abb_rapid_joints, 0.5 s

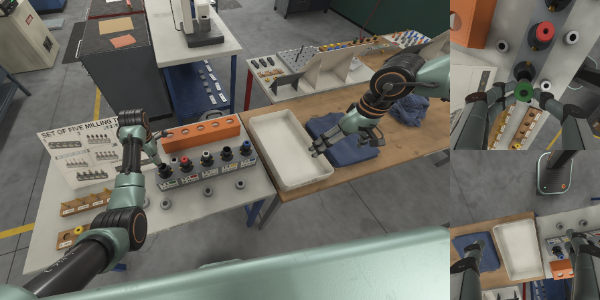R joints -17 117 123 -77 61 123, 394 -396 420, 0 0 -100, 0 100 0, 126, tips 0 -75 146, 12 74 147, -12 74 147. L joints 30 -4 72 -4 -102 30, 572 201 213, 0 0 -100, -88 -48 0, 23, tips 0 20 145, 12 -20 147, -12 -20 146. Torso joints 924. Base. Camera 126 -13 875, 56 -9 -82, -16 -99 0
T_ROB_R: MoveAbsJ [-17.1,116.5,122.8,-76.9,61.3,123.5], vmax, fine, tool0;
T_ROB_R: g_MoveTo 126.1;
T_ROB_R: Set_thumb [0.0,-74.9,145.6];
T_ROB_R: Set_index [11.5,73.7,146.7];
T_ROB_R: Set_middle [-11.5,73.7,146.7];
T_ROB_L: MoveAbsJ [29.9,-4.5,72.4,-3.8,-102.3,30.3], vmax, fine, tool0;
T_ROB_L: g_MoveTo 23.4;
T_ROB_L: Set_thumb [0.0,20.2,145.1];
T_ROB_L: Set_index [11.5,-20.5,146.5];
T_ROB_L: Set_middle [-11.5,-20.0,146.0];
Set_torso [924.1];
Set_base [0.0,0.0,0.0];

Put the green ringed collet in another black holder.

T_ROB_R: MoveAbsJ [-17.1,116.4,122.7,-76.9,61.4,123.4], vmax, fine, tool0;
T_ROB_R: Set_index [11.5,73.6,146.8];
T_ROB_R: Set_middle [-11.5,73.6,146.8];
T_ROB_L: MoveAbsJ [30.4,-5.2,70.1,-4.4,-100.5,30.8], vmax, fine, tool0;
T_ROB_L: g_MoveTo 8.4;
T_ROB_L: Set_thumb [0.0,8.6,141.0];
T_ROB_L: Set_index [11.5,-10.5,143.5];
T_ROB_L: Set_middle [-11.5,-12.0,143.0];
Set_base [-0.1,0.1,0.0];
